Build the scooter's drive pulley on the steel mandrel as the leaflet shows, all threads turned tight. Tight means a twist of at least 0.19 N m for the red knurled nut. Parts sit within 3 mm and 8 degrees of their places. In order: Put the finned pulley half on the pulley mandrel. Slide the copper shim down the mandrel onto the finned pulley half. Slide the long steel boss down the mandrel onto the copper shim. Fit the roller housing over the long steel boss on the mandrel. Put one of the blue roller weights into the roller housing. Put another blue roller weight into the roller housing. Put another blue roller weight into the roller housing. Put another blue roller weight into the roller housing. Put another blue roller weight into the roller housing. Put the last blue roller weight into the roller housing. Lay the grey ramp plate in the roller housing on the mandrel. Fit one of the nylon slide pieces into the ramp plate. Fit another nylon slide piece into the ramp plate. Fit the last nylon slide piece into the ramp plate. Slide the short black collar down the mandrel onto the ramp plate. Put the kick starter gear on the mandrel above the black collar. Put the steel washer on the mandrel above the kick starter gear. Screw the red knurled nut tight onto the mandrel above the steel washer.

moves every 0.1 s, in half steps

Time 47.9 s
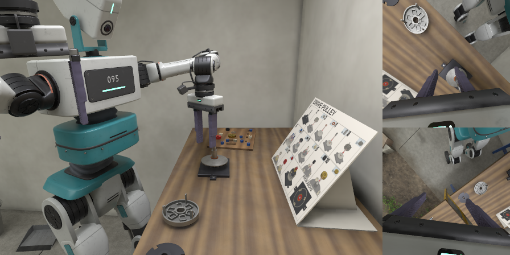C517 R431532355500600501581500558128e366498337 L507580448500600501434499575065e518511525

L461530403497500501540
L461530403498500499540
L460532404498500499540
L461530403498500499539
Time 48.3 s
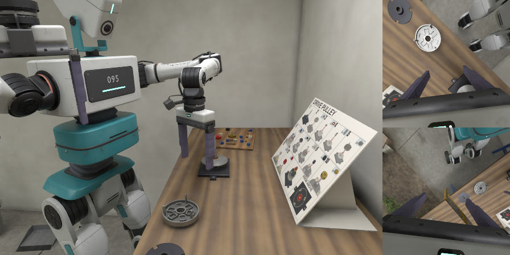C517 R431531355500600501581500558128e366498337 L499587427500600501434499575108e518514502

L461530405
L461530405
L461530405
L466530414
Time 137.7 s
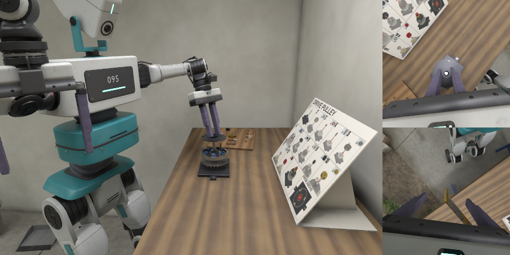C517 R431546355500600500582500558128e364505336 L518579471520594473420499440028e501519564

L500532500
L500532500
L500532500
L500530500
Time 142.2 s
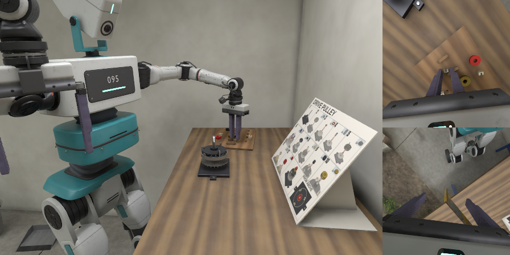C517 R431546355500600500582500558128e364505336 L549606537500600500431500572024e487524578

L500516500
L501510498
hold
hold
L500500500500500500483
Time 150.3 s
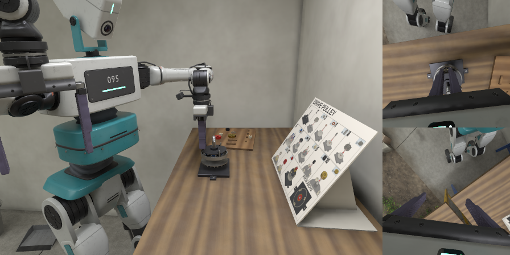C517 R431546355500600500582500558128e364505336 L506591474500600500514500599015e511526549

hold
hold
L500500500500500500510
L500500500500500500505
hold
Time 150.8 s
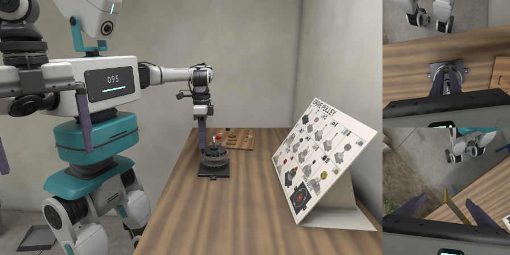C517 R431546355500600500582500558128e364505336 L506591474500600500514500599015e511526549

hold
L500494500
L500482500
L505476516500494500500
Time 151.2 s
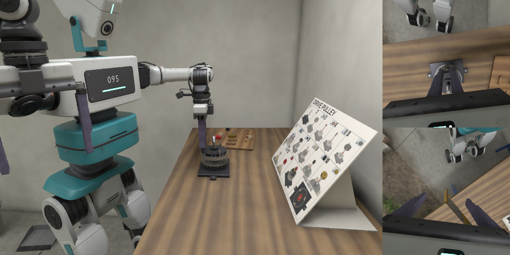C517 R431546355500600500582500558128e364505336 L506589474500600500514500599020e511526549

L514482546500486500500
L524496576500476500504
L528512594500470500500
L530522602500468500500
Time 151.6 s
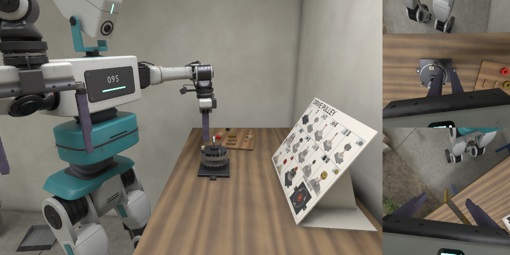C517 R431546355500600500581500558128e364505336 L511588489500600500497500600024e502525563

L531522604500468500500
L531522604503466499500
L532524603503466499500
L532524603500466500500
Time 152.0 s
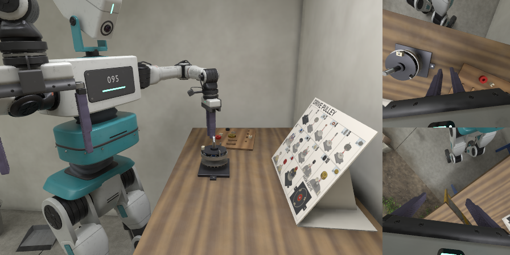C517 R431546355500600500582500558128e364506336 L518593512500600500472500596024e485523579

L533522605500466500500
L531522604502466501500
L531524604503468499500e451494524
L532524603501468498500e457498518
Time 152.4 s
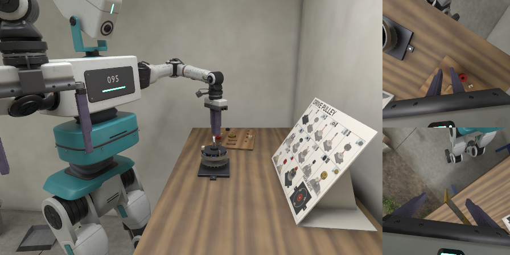C517 R431546355500600500582500558128e364506336 L525599535499600500448500585024e472520586

L532522603501466498500e466498514
L531520597500468500500
L529520587500472500500
L522516570503478499500
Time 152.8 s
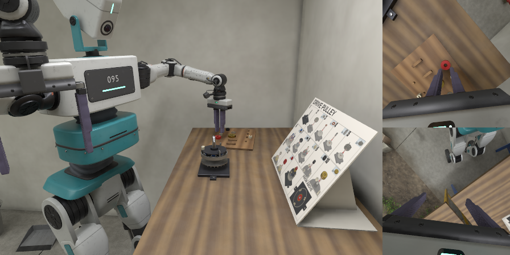C517 R431546355500600500582500558128e364505336 L531603554499600499431500572024e466520588

L513510545503486499500
L506504523501492498500
hold
hold
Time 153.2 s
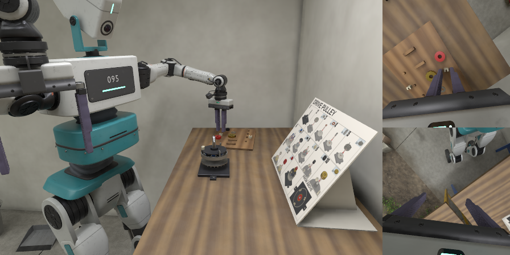C517 R431546355500600500582500558128e364505336 L534605563500600500424500565024e465519589

hold
L500510500
L500520500
L500524500
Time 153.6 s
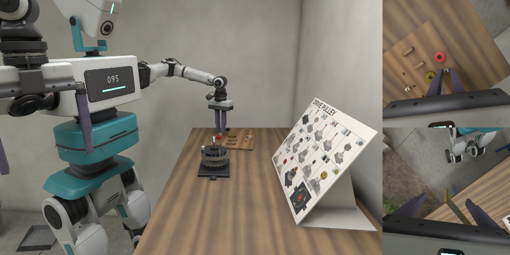C517 R431546355500600500582500558128e364505336 L533607563500600500424500565024e466519589

L503522499500500500483
L500514500
hold
hold
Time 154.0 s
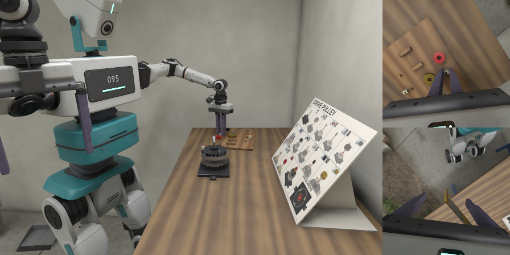C517 R431546355500600500582500558128e364505336 L534610563500600500424500565015e467519588

hold
hold
L500498500
L501486498
L500474491
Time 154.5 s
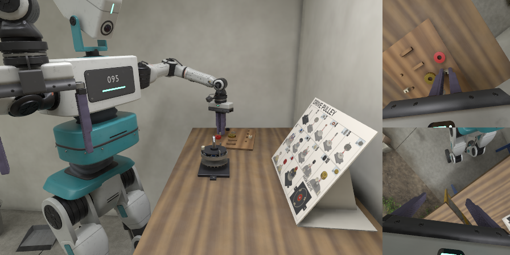C517 R431546355500600500582500558128e364505336 L534608563500600500424500565015e466519588

L497466462
L493464431
L488466406
L488470394499498502500
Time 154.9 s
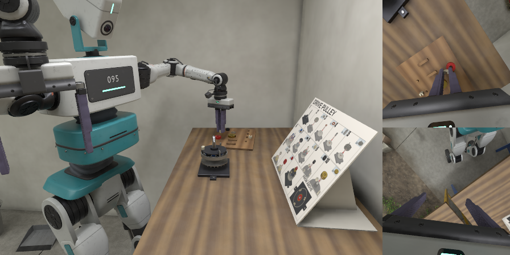C517 R431546355500600500582500558128e364505336 L532600546500600500424500565015e469519587

L488472390
L486470389500498500500
L486470389500498500500
L487470387
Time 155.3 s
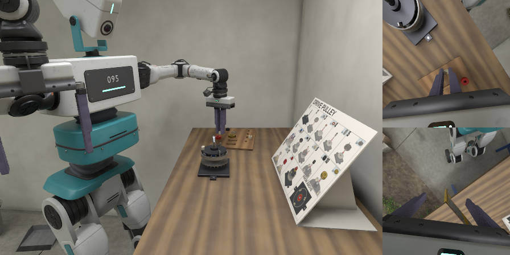C517 R431546355500600500582500558128e364505336 L529594522500600501423500563015e481522582

L489470388497498501500
Re500502500 L488472390e573504443
L486472389500498500500
L487470392500498500500
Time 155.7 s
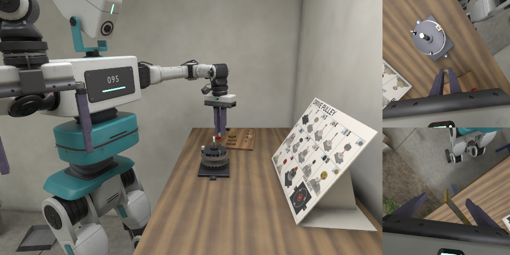C517 R431546355500600500581500558128e364506336 L526588500500600501422500563015e497523569

L487474399
L491482414497498501500
L495502445
L498516478
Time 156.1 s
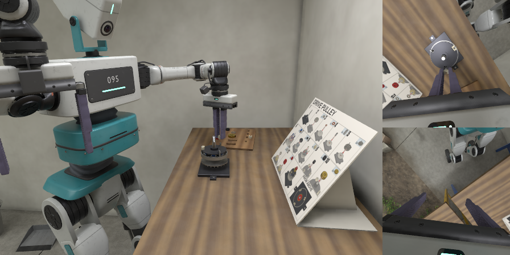C517 R431546355500600500581500558128e364506336 L524585481500600500421500561015e508524555

L498516495
hold
hold
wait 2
L500502500500502500500
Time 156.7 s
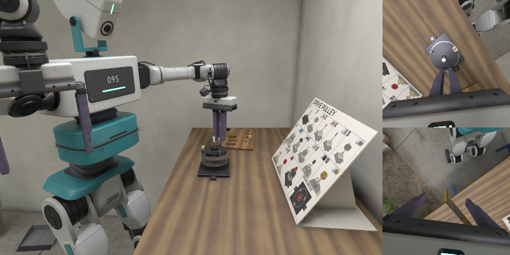C517 R431546355500600500582500558128e364506336 L524587481500600500421500562015e508524554

L500506500
L500510500500502500500
L500510500
L502510501
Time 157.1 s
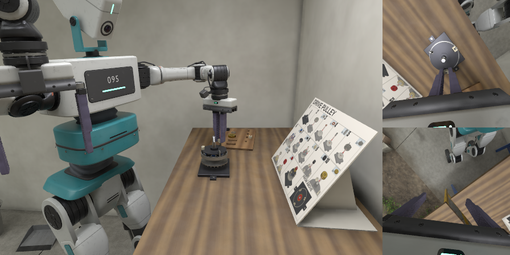C517 R431546355500600500582500558128e364506336 L524588481500600500422500563015e508525554

L503510499
L501510498
L501510498
L500510500
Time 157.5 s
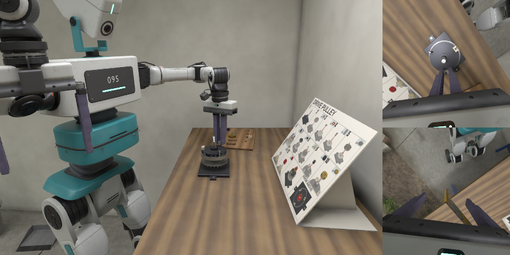C517 R431546355500600500582500558128e364506336 L524591481500600500422500563015e508526554

L500508500
L500508500
L500508500
hold
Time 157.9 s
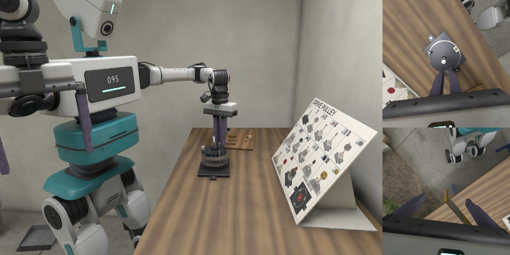C517 R431546355500600500582500558128e364506336 L524592481500600500422500563015e508526554

hold
hold
L500500500500500500510
L500500500500500500505
hold
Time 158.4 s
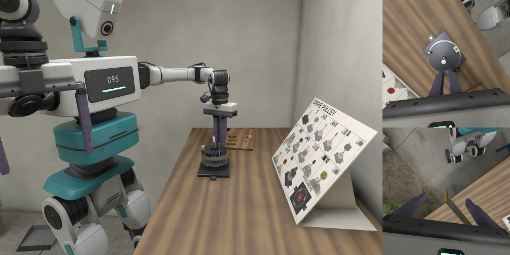C517 R431546355500600500582500558128e364506336 L524593481500600500422500563024e508526554

hold
L500494500
L500482500
L505470507500490500500
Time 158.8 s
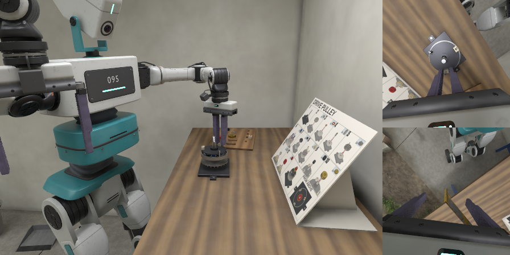C517 R431546355500600500582500558128e364506336 L524590481500600500422500562020e508526554

L514458521500472500500
L524468535500450500500
L533492549502432501500
L538510553502424501504
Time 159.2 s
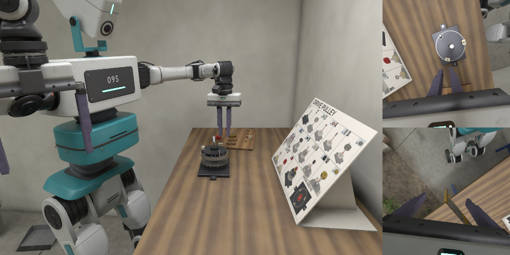C517 R431546355500600500581500558128e364506336 L529585488500600500405500532020e505524559

L538518556500422500500
L538520556500422500500
L538518556501422498500e479494527
L538518556501422498500
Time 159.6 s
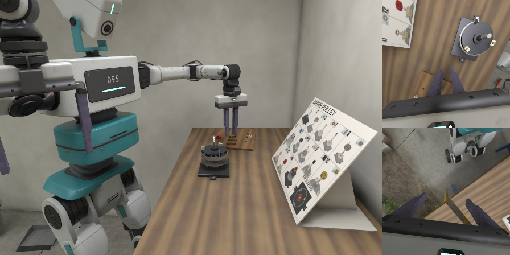C517 R431546355500600500582500558128e364506336 L539589502500600500406500465024e500524565

L538518556500420500500
L537520555500420500500
L538518553501422498500
L537516555501422498500
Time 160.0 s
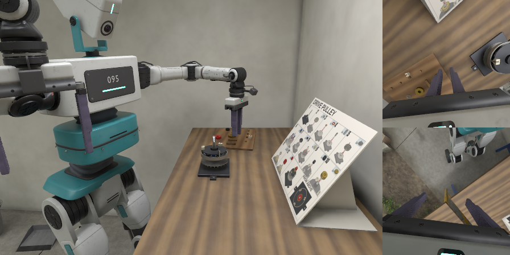C517 R431546355500600500582500558128e364506336 L547594514500600500444500417024e497525569

L538516556500422500500
L539518554500422500500
L537520555501422498500
L537518555501422498500
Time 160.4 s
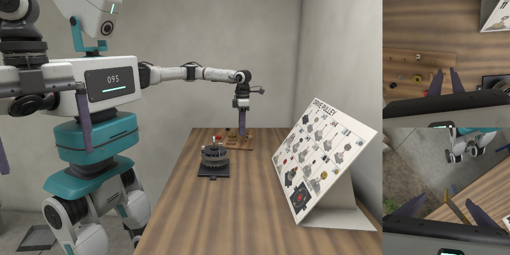C517 R431546355500600500582500558128e364506336 L555597525500600500493500400024e495525571

L538518556500422500500
L539518554500422500500
L539518554503422499500
L537518555503422499500
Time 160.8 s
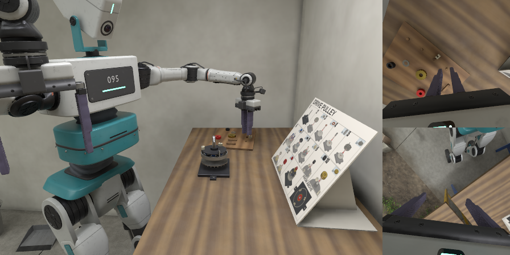C517 R431546355500600500582500558128e364506336 L563601538499600500552500414024e496526570

L536516553501424498500e512500490
L532514546501434498500e510498489
L524510533501454498500
L513506518500474500500
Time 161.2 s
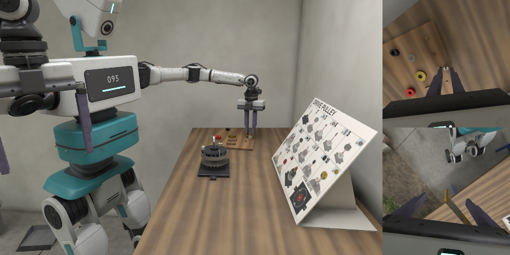C517 R431546355500600500582500558128e364505336 L570605548500600500587500451024e498527568

L505502507500490500500
hold
hold
hold
L499508502
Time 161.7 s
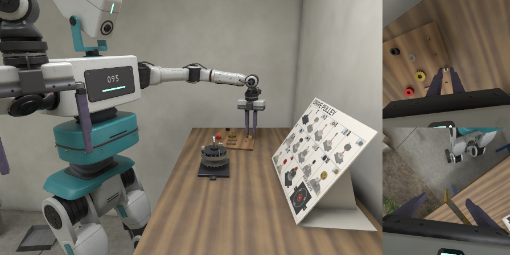C517 R431546355500600500582500558128e364505336 L570605548500600500588500453024e499527567

L499516502
L500520500
L501518498500498500483
L500510500
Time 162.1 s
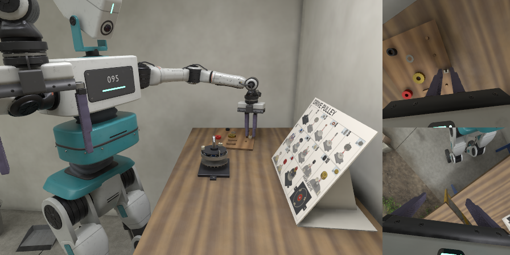C517 R431546355500600500582500558128e364505336 L570608548500600500588500453024e499528567

hold
L500500500
hold
hold
hold
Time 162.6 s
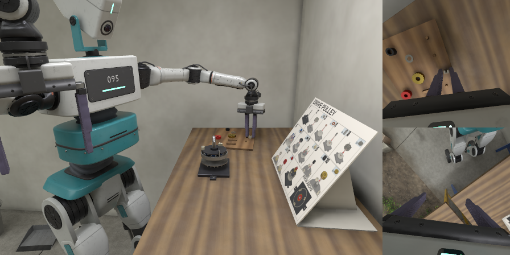C517 R431546355500600500582500558128e364505336 L570609548500600500588500453016e499528567

hold
L500498500
L500488500500502500500
L497476494500506500500
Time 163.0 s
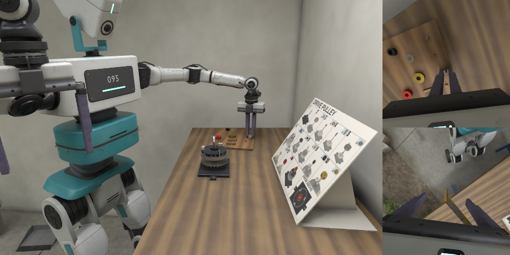C517 R431546355500600500582500558128e364505336 L570608548500600500588500453015e499528567

L484468471500522500500
L470466446500540500500
L457468426500556500500
L451472413500566500500
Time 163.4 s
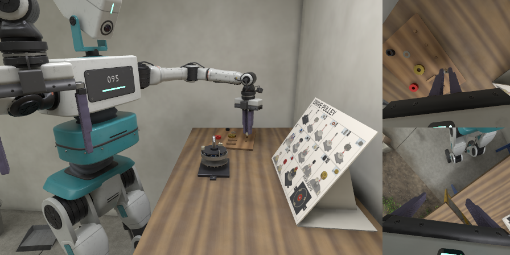C517 R431546355500600500582500558128e364505336 L563600535501600500567500425015e496526570

L447474407499570502500
L447474407499570502500
L447474407499570502500
L447474407499570502500e523494478
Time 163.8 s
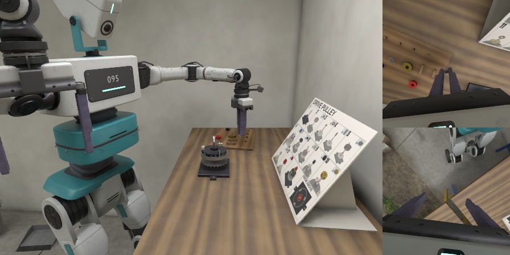C517 R431546355500600500582501558128e364505336 L551594515501600500518500402015e497526569

L447476407499570502500e526492473
L448474405499570502500
L447474407499570502500
L447474407499568502500
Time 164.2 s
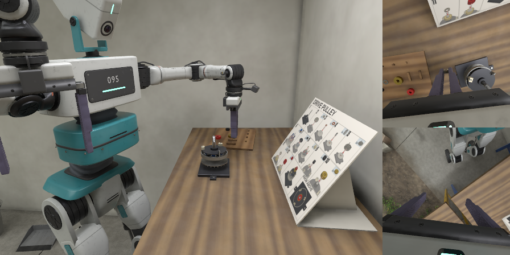C517 R431546355500600500582500558128e364506336 L541589496500600500471500404015e504524562

L447474407499568502500
L447474407500570500500
L447474407500570500500
L448476410499568502500
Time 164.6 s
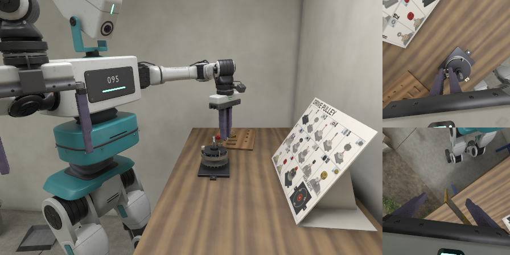C517 R431546355500600500582501558128e364506336 L528582473500600501421501438015e512524548

L456488421499560502500e527492435
L465504437500548500500e519496447
L479518462497528501500e509502469
L493526487e501512494
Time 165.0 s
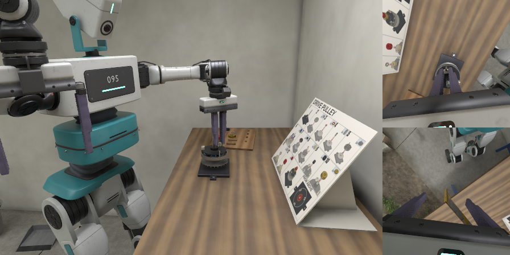C517 R431546355500600500582500558128e364505336 L521583462500600500407500464015e516523536

L500516500e499508502
hold
L500500500
hold
hold
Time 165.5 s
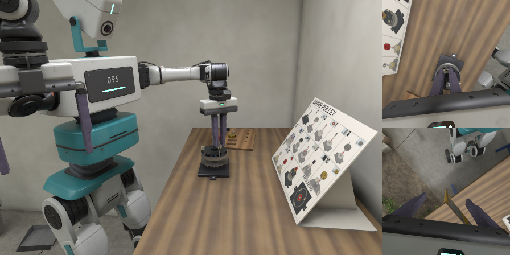C517 R431546355500600500582500558128e364506336 L521585462500600500407500464015e516524537

L500504500
L498508499500502500500
L498508499
L500508500
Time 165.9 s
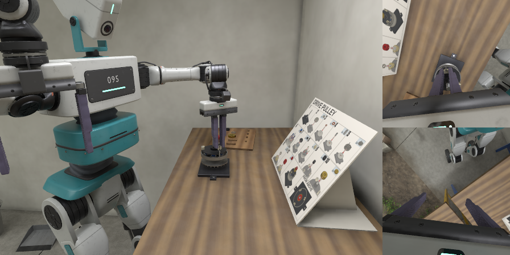C517 R431546355500600500582500558128e364506336 L521587462500600499406500465015e516525537

L500510500
L500512500
L500510500
L502510501
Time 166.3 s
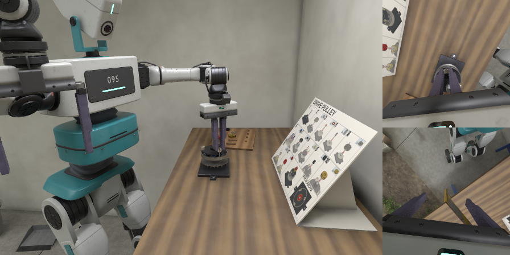C517 R431546355500600500582500558128e364506336 L521589462500600500406500465015e516526537

L502510501
L500510500
L500508500
L500508500
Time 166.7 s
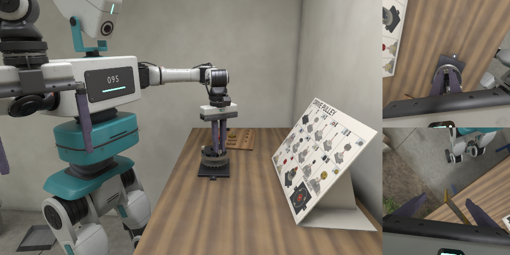C517 R431546355500600500582500558128e364506336 L521591462500600500406500465015e516526537

hold
hold
hold
L500500500500500500510
L500500500500500500505
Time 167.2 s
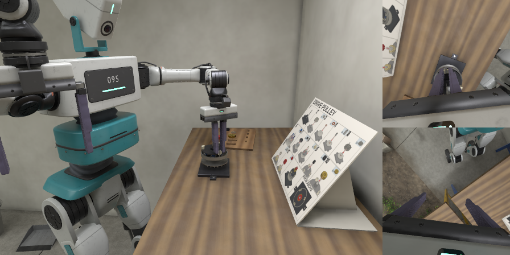C517 R431546355500600500582500558128e364506336 L521591462500600499406500465015e516527537

hold
hold
hold
hold
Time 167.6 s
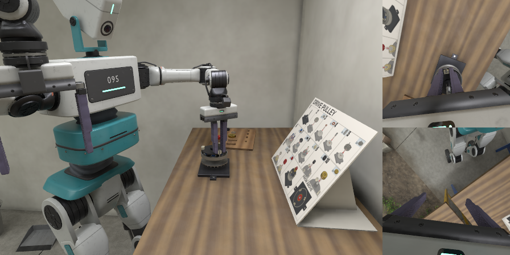C517 R431546355500600500582500558128e364506336 L521592462500600499406500465020e516527537

L500494500
L500482500
L500462500
L500438500
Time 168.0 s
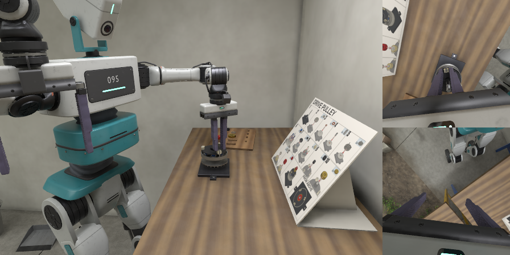C517 R431546355500600500582500558128e364506336 L521589462500600500406500465020e516525537

L505430521
L511440553
L516466581502500501513
L519500598
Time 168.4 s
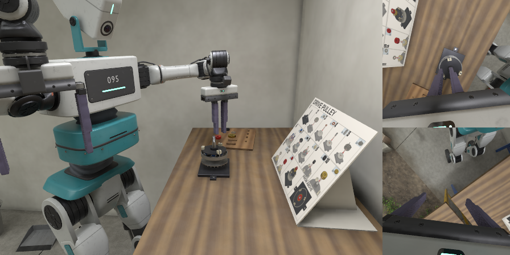C517 R431546355500600500581500558128e364506336 L523575472500600500406500465020e513521546

L519522602
L521530603
L521528603
L521528603
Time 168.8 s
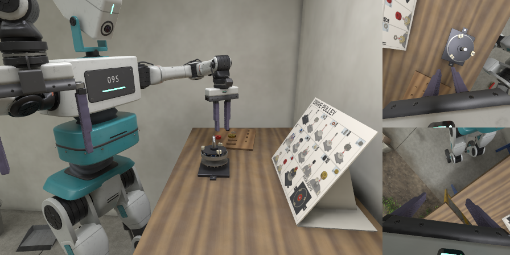C517 R431546355500600500582500558128e364506336 L528580495500600500406499465033e501523565

L521528603501498498500
L521528603
L521528603
L521528603
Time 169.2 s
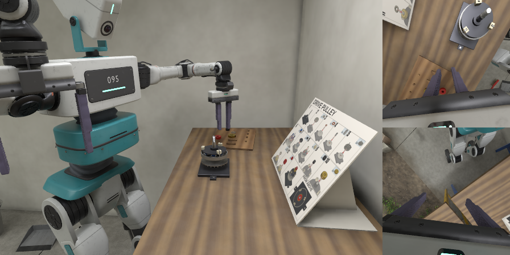C517 R431546355500600500582500558128e364506336 L532587518500600500407500464033e487523578

L521526603
L521526603
L521528601
L521528601
